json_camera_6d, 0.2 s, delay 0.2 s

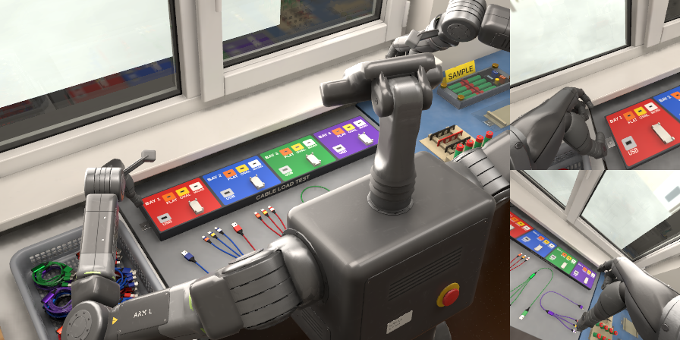R 317 -191 1412, 0 75 66, -52 -57 64, 72, tips 15 -12 123, 15 105 124, 6 44 75, -10 40 67, -21 39 60. L -279 46 1517, 28 48 83, 50 66 -56, 33, tips 16 -13 111, 16 -80 113, 6 -44 74, -10 -40 67, -22 -39 60. Base. Camera 1160, 0 -75 -67
{"right": {"position": [0.317, -0.191, 1.412], "rotation": [-0.853, 0.344, -0.392, -0.521, -0.566, 0.638], "gripper": 0.072, "thumb": [0.015, -0.012, 0.123], "index": [0.015, 0.105, 0.124], "middle": [0.006, 0.044, 0.075], "ring": [-0.010, 0.040, 0.067], "little": [-0.021, 0.039, 0.060]}, "left": {"position": [-0.279, 0.046, 1.517], "rotation": [0.817, -0.574, 0.055, 0.502, 0.660, -0.560], "gripper": 0.033, "thumb": [0.016, -0.013, 0.111], "index": [0.016, -0.080, 0.113], "middle": [0.006, -0.044, 0.074], "ring": [-0.010, -0.040, 0.067], "little": [-0.022, -0.039, 0.060]}, "base": [0.000, 0.000, 0.000]}

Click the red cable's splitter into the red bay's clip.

{"right": {"position": [0.317, -0.191, 1.412], "rotation": [-0.853, 0.343, -0.392, -0.521, -0.566, 0.638], "gripper": 0.072, "thumb": [0.015, -0.012, 0.123], "index": [0.015, 0.106, 0.124], "middle": [0.006, 0.044, 0.074], "ring": [-0.010, 0.040, 0.066], "little": [-0.021, 0.040, 0.060]}, "left": {"position": [-0.283, 0.048, 1.531], "rotation": [0.816, -0.576, 0.047, 0.504, 0.670, -0.545], "gripper": 0.018, "thumb": [0.017, -0.024, 0.106], "index": [0.016, -0.069, 0.107], "middle": [0.006, -0.044, 0.074], "ring": [-0.010, -0.040, 0.066], "little": [-0.022, -0.039, 0.060]}, "base": [0.000, 0.000, 0.000]}
